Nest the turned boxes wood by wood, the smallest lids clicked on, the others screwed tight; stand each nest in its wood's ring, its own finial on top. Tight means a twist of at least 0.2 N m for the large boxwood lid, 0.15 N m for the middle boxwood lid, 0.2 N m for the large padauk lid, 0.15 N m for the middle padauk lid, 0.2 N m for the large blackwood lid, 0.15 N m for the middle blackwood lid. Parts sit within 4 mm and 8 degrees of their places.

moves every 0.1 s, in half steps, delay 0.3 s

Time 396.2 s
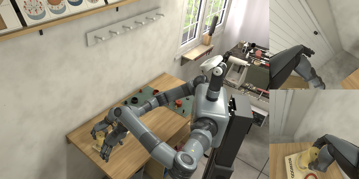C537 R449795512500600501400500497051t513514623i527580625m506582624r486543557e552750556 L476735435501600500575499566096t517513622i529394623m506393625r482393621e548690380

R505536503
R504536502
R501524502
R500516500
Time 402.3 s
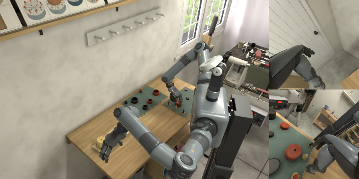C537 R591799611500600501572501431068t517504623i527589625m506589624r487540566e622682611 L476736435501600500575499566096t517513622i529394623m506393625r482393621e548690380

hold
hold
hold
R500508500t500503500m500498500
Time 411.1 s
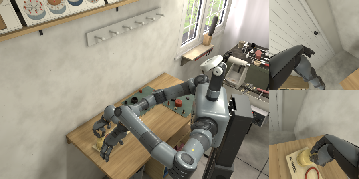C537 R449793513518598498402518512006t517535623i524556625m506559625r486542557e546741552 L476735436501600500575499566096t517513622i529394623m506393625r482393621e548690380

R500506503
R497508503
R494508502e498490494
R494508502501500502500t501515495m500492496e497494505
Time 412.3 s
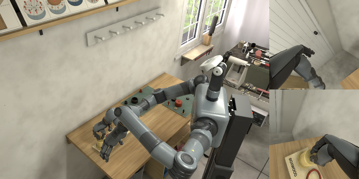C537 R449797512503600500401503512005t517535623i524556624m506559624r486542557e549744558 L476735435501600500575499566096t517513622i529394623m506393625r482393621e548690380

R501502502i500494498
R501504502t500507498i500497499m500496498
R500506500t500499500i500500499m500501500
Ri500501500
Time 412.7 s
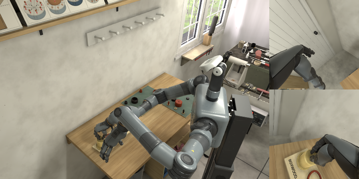C537 R449797512500600500401499512005t516535623i524556624m506559624r486542557e550746559 L476735435501600500575499566096t517513622i529394623m506393625r482393621e548690380

Rt500499500i500502500m500502500
Rt500498500i500502500m500502500
R501498502t500497500i500503500m500503500
R501476502t500491500i501511500m500509500r500499504
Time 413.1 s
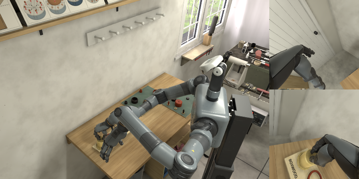C537 R449797512500600500401500512009t516533624i524558625m506561625r486542557e550746559 L476735435501600500575499566096t517513622i529394623m506393625r482393621e548690380

R505454506500502500500t500488500i501513500m500511500r500498506
R524440532500510500500t500491500m500508500r500498507
R546438566500518500500r500499505e523498572
R565460589500522500500r500500504e540508586
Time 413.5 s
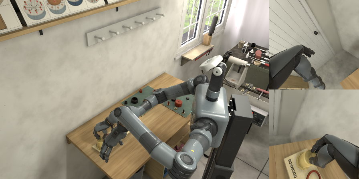C537 R449794512500600500401500512022t516527624i525565624m506567624r487542559e550745559 L476735435501600500575499566096t517513622i529394623m506393625r482393621e548690380

R575484601499526498500
R579498606500526497500
R579500603502526499500
R581500599502526499500e574512571
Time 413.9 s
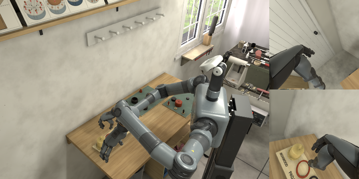C537 R463784530499600500404499528035t516521624i526572624m506573625r487540566e558747578 L476735435501600500575499566096t517513622i529394623m506393625r482393621e548690380

R582500598500526497500e578506568
R584502599500526497500e583502561
R587502600500526497500e588498557
R588502598500526497500e591492552
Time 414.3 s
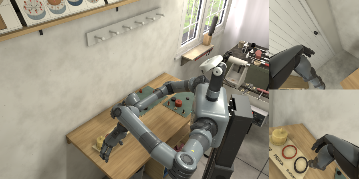C537 R478784549499600501410499544035t516521624i526572624m506573625r487540566e570750590 L476735435501600500575499566096t517513622i529394623m506393625r482393621e548690380

R587502597500526497500e595486547
R588502596500526500500e600478540
R590502594500526500500e602470536
R591502593502526499500e602460530
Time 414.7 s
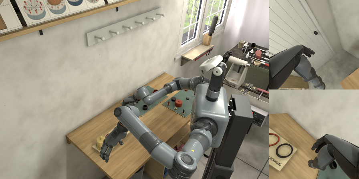C537 R499784573500600500422500562035t516521624i526572624m506573625r487540566e595749606 L476735435501600500575499566096t517513622i529394623m506393625r482393621e548690380

R593502592500526497500e604450523
R595502591500528497500e604442516
R597502591502528499500e603438506
R598500588502526499500e604444495
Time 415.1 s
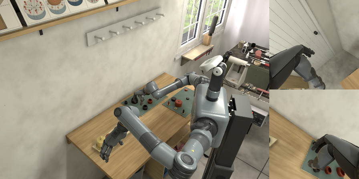C537 R517784591499600500433499575035t516521624i526572624m506573625r487540566e613744612 L476735435501600500575499566096t517513622i529394623m506393625r482393621e548690380

R598500588502526499500
R599500587502526499500
R601502586502526499500
R602502584502528499500
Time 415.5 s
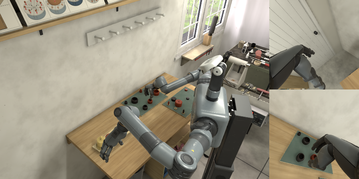C537 R540784613500600500451499587035t516521624i526572624m506573625r487540566e641729612 L476735435501600500575499566096t517513622i529394623m506393625r482393621e548690380

R604500583502528499500
R605500582502526499500e568506444
R605502582502526499500e556520442
R606502579502526499500e545538438
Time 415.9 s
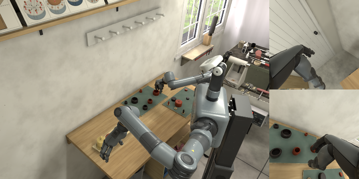C537 R559783628499600500467500594035t516521624i526572624m506573625r487540566e657730604 L476735435501600500575499566096t517513622i529394623m506393625r482393621e548690380

R608502575500528497500e533550437
R608504572500528497500e523548443
R607504571502526499500e514544450
R607504571502526499500e511526463
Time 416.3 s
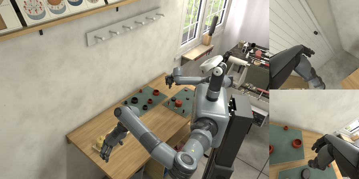C537 R584783648500600500488500599035t516521624i526572624m506573625r487540566e672738587 L476735435501600500575499566096t517513622i529394623m506393625r482393621e548690380

R608504569502526499500e511506478
R608508569502524499500e499520480
R603522563500524500500e490532482
R575558545500526500500
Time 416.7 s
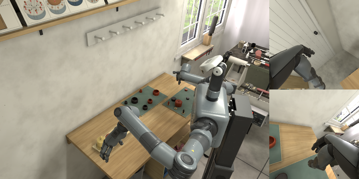C537 R605783662500600501506499600035t516521624i526572624m506573625r487540566e674743580 L476735435501600500575499566096t517513622i529394623m506393625r482393621e548690380

R544588526502526499500
R519586510502520499500
R503564503502512499500
R497536500502506499500
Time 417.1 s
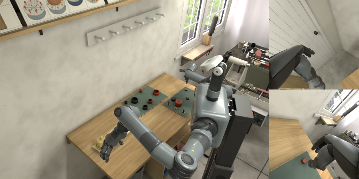C537 R624792674500600500525500597035t516521624i526572624m506573625r487540566e673748576 L476735435501600500575499566096t517513622i529394623m506393625r482393621e548690380

R499516498
R499506498500502500500
hold
hold
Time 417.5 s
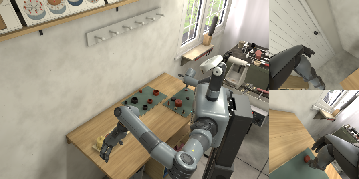C537 R626804676501600501533499595035t516521624i526572624m506573625r487540566e669754576 L476735435501600500575499566096t517513622i529394623m506393625r482393621e548690380

hold
R499520498
R497542497e494508499
R497544497
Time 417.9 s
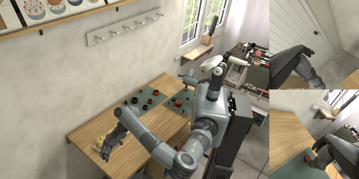C537 R626804676501600501533499594035t516521624i526572624m506573625r487540566e669755576 L476735435501600500575499566096t517513622i529394623m506393625r482393621e548690380

R499536498
R500524500
R500514500
hold
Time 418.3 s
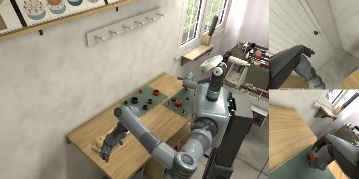C537 R625812675501600501533499594035t516521624i526572624m506573625r487540566e668756575 L476735435501600500575499566096t517513622i529394623m506393625r482393621e548690380

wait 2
Rt501506500i500496500m500495500
hold
Rt500506500i500496500m500495500
Rt500505500i500496500m500495500
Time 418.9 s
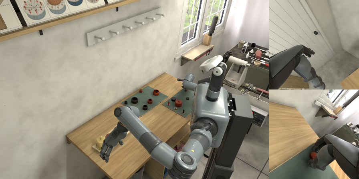C537 R625815675501600501533499594035t516521624i526572624m506573625r487540566e667757575 L476735435501600500575499566096t517513622i529394623m506393625r482393621e548690380

Rt500504500i500496500m500495500
Rt500499500i500496500m500499500
Ri500496500
Ri500496500
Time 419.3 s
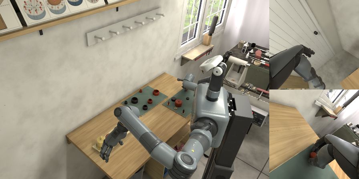C537 R625815675501600501533499594023t517527624i525567624m506567625r487540566e667757575 L476735435501600500575499566096t517513622i529394623m506393625r482393621e548690380

Rt500505499i500500499m500498499
Rt501511497i500499499m500495498r500500498
Rt501510498r500500497
Rt501509498i500496499m500495498r500500497
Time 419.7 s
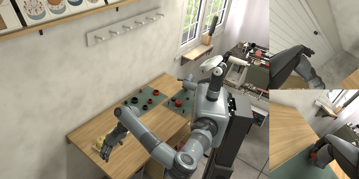C537 R625815675501600501533499594022t517526624i525563625m506566625r487540566e667757575 L476735435501600500575499566096t517513622i529394623m506393625r482393621e548690380

Rt501510498i500495499m500494498r500500497
Rt501511497m500493498r500500497
Rr500500497
Rr500500497
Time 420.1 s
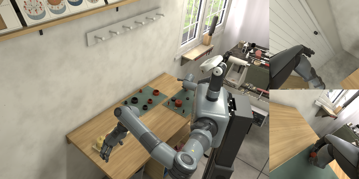C537 R625815675501600501533499594019t517529623i525564624m506565624r487540564e667757575 L476735435501600500575499566096t517513622i529394623m506393625r482393621e548690380

hold
R497486500r500501497
R496458501500498500500
R470444498500492500500
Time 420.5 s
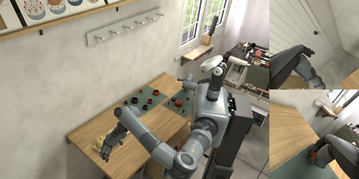C537 R625815675501600501533499594018t517529623i525563624m506565625r487540559e667757575 L476735435501600500575499566096t517513622i529394623m506393625r482393621e548690380

R425450494500480500500r500501499e493488526
R391466493500472500500e479492538
R378484493499470498500e466500543
R376496493499470498500e459506544
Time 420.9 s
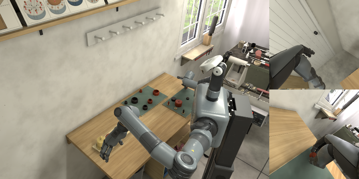C537 R623807675501600501531499595018t517529623i525563624m506565625r487541557e668756576 L476735435501600500575499566096t517513622i529394623m506393625r482393621e548690380

R374500494500468500500e453506544
R374500492500468503500t500512497i500494498m500492497r500501500e447506543
R374498492500468503500t501513496e444504543
R376498490500470500500t501515496i499493498m500490496e437502543
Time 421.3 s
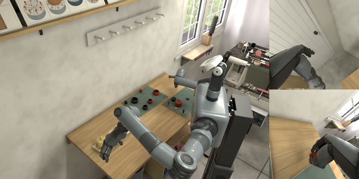C537 R597803673502600501509499600018t517529623i525563624m506565625r487542557e661755585 L476735435501600500575499566096t517513622i529394623m506393625r482393621e548690380

R373498490500470500500e432502540
R373500490498468501500e427502537
R374500492500468503500e423500532
R374498492501468502500
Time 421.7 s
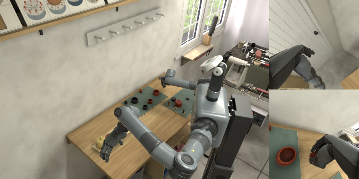C537 R569803671501600501485499599018t517530623i525563624m506565625r486543556e648756595 L476735435501600500575499566096t517513622i529394623m506393625r482393621e548690380

R375500489501468502500
R389498490501472502500
R414496493498480501500
R447496495498486501500
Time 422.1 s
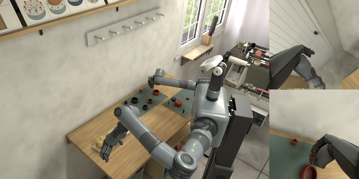C537 R538803669502600501459500591018t517529623i525562624m506565624r486543556e625756603 L476735435501600500575499566096t517513622i529394623m506393625r482393621e548690380

R477496498
R494496499501498502500
hold
hold
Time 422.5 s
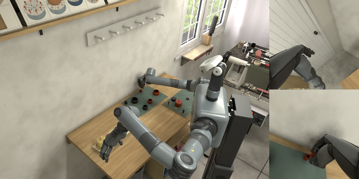C537 R522802667502600501447500585018t517529623i525562624m506565624r486543556e615755604 L476735435501600500575499566096t517513622i529394623m506393625r482393621e548690380

hold
R498516501
R500532503
R500532503
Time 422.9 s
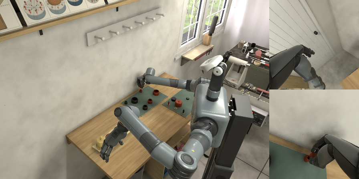C537 R522802668501600501447499585018t517529623i525562624m506565624r486543556e615755604 L476735435501600500575499566096t517513622i529394623m506393625r482393621e548690380

R500524500500500503500
R499518498
R500516500
R500512500
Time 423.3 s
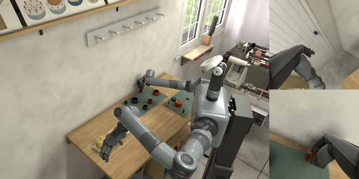C537 R522807668501600501447500585018t517529623i525562624m506565624r486543556e614757603 L476735435501600500575499566096t517513622i529394623m506393625r482393621e548690380

R500508500
hold
hold
hold
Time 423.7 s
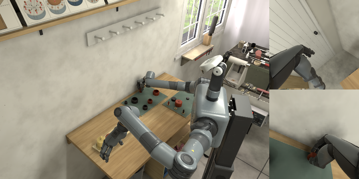C537 R521810668500600501447499585018t517529623i525562624m506565624r486543556e613758602 L476735435501600500575499566096t517513622i529394623m506393625r482393621e548690380

R500502500t501508498i500497499m500495498
R500500500t500501500i500500501m500499500
Rt500499500i500501500m500501500
R500500500t500499500i500502500m500502500
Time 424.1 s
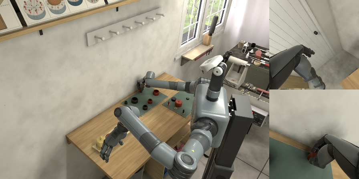C537 R521810668500600501447499585018t517529623i525562624m506565624r486543556e613758602 L476735435501600500575499566096t517513622i529394623m506393625r482393621e548690380

R500496500t500498500m500502500
R500492500t500498500i500503500m500503500
R503482500t500497500i500503500m500503500
R506478501i500503500r500499503
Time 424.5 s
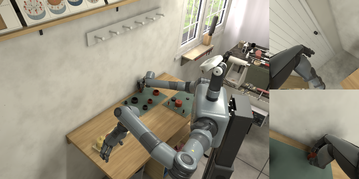C537 R521810668500600501447499585022t516527624i525564624m506567624r486543556e613758602 L476735435501600500575499566096t517513622i529394623m506393625r482393621e548690380

R504484502i500503500r500499505
Rr500499505
Rr500499505
Rr500499505
